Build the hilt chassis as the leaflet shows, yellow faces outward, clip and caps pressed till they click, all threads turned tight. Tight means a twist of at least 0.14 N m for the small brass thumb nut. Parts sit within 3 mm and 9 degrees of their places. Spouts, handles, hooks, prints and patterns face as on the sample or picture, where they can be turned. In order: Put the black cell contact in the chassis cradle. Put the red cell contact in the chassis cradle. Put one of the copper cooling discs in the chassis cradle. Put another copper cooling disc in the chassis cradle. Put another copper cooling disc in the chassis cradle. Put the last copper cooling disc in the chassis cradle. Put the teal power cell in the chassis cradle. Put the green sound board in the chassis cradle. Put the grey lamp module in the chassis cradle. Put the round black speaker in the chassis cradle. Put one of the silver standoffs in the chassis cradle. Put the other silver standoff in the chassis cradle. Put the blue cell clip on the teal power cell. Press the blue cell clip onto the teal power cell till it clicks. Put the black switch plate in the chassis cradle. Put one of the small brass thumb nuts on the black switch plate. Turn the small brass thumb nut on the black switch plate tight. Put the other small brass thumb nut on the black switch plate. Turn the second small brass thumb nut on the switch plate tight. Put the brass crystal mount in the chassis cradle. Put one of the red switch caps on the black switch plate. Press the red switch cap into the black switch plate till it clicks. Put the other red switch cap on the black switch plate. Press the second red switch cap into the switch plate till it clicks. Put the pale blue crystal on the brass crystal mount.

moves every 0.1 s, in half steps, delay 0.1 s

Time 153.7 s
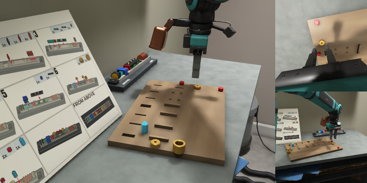C524 R549580454500600500483500401029

R508534491
R504518495500498500500
hold
R500500497
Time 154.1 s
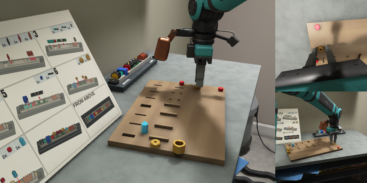C524 R550585453500600500487500401029

hold
hold
hold
R497500500
R495506504
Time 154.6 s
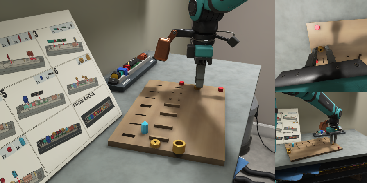C524 R550585453500600500487500401029

R495510504
R497514502
R499510498
hold
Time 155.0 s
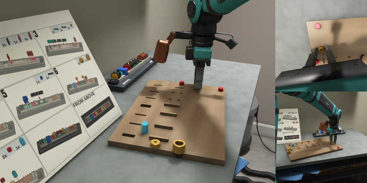C524 R549587454500600500487500401029

hold
hold
R500498497500500500487
hold
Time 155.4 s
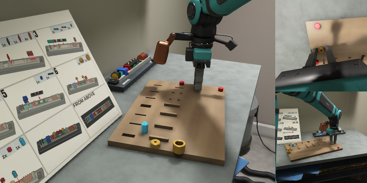C524 R549588454500600500487500401020

hold
hold
R499496498500500500495
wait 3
R500486497
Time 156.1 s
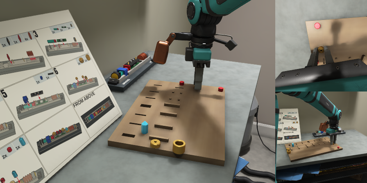C524 R549588454500600500487500401020

R500472497
R500450497
R496430501500494500500
R472418516500470500500
